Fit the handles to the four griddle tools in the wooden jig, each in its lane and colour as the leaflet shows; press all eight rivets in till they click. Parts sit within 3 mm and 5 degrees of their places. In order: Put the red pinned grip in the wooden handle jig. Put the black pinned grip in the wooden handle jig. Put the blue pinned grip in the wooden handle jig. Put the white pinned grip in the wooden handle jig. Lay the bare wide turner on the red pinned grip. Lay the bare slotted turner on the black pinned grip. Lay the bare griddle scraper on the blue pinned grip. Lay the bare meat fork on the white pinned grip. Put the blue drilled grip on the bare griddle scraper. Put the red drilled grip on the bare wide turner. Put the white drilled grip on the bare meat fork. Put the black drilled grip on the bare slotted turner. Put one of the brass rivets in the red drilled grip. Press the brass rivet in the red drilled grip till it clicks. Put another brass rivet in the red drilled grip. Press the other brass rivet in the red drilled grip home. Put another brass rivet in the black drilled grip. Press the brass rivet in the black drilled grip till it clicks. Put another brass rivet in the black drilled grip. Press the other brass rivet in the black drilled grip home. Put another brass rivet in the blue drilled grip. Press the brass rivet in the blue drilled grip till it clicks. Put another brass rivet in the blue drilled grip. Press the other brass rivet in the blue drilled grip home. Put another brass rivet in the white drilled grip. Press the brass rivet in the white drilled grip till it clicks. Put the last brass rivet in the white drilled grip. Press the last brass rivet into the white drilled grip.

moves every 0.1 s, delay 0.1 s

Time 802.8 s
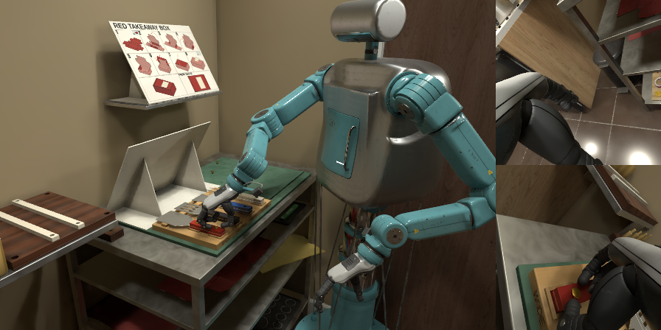C519 R477630486497600499402497482014t517526606i517565608m507544574e517568562 L558656440500600500597500526096t515512623i521394624m504394625e652589451

R499489500501500498500t501505500i501495500
Ri501495500
Rt500504500i500495500
Rt500503500i500495500
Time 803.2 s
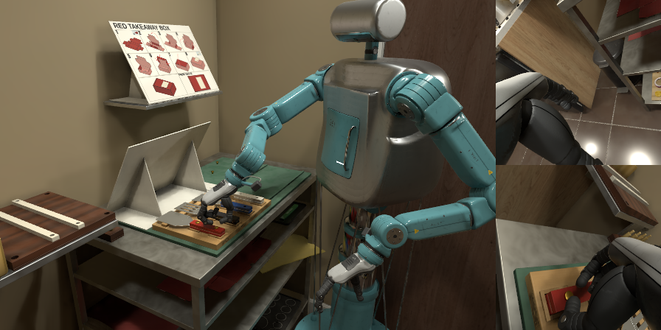C519 R476627486500600500402500482007t518530607i518561608m507544574e516567562 L558656440500600500597500526096t515512623i521394624m504394625e652589451

Rt500503500i501495500
Rt500503500i501495500
Rt500503500i501495500
Rt500504500i500495500
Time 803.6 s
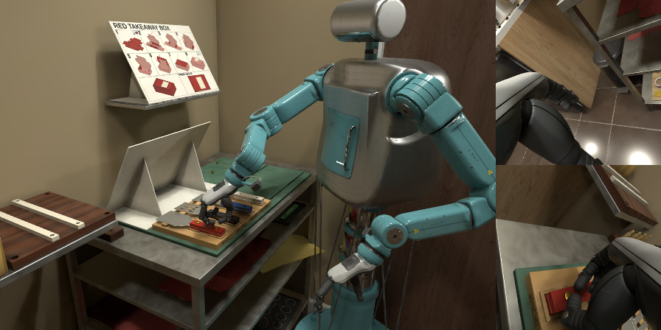C519 R476627486500600500402500482000t518534607i519555608m507544574e516567562 L558656440500600500597500526096t515512623i521394624m504394625e652589451

Rt500504500
R500501500t500504500
R501504501t500503500
R502508501t500505499e500500501
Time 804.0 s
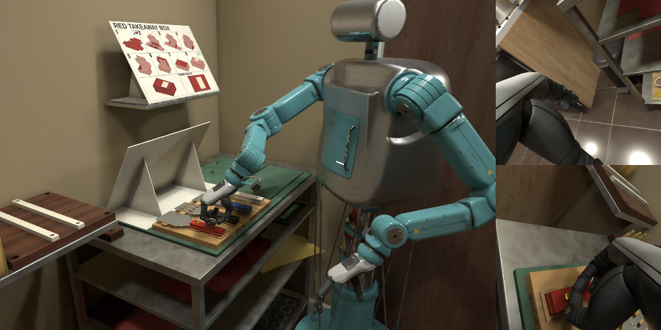C519 R476627486500600500402500482000t518538607i519551608m507544574e516567562 L558656440500600500597500526096t515512623i521394624m504394625e652589451

R501509501t500505499
R500507501t500503497i501496497
R501506501t500502498i500497498m500500497
R500507500t501506496i501493496
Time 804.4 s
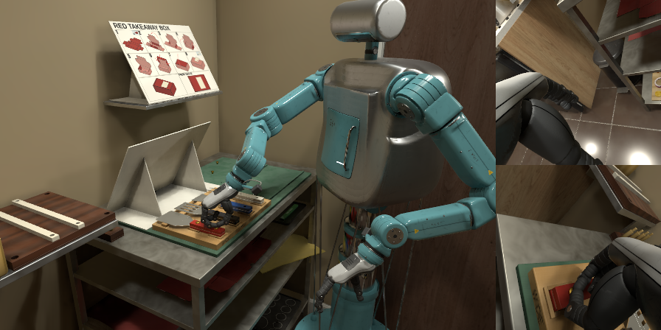C519 R477630487499600500402499482000t517540607i519551608m507544574e516567562 L558656440500600500597500526096t515512623i521394624m504394625e652589451

R501506500500500499500t502511493i502489493m500500497
Rt502514492i502488492m500500497
Rm500500497
Ri502488493m500500497
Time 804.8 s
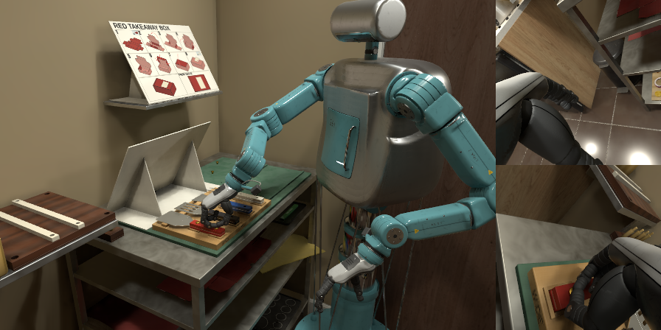C519 R476630487500600500402500483000t518540605i520550606m507544570e516567562 L558656440500600500597500526096t515512623i521394624m504394625e652589451

Rm500500497
Rm500500497
R502503500m500500497
R502493504m500500497
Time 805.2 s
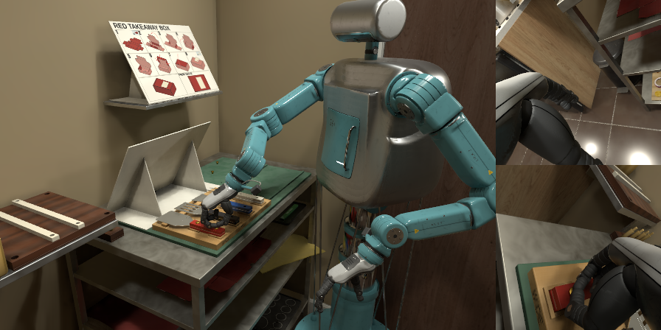C519 R476630487500600500402500483000t517541605i520550606m507544566e516567562 L559656440500600500597500526096t515512623i521394624m504394625e652589451

R502481510t502512493
R502476526t501507496i501495496m500500501
R504481541t500496499i499507499m499500506
R505490550500500501500t500488501i498516501m499499509e487499553
